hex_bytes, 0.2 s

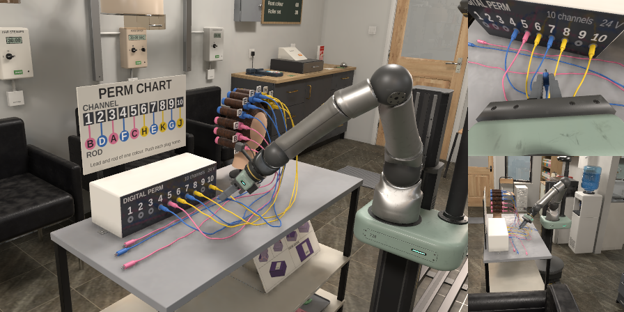R -10 542 1216, -67 71 22, 31 1 95, 12. Base. Camera 1429, 1 32 95, 100 -4 0

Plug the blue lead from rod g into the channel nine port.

8589D788C6B280395CFFF800800800
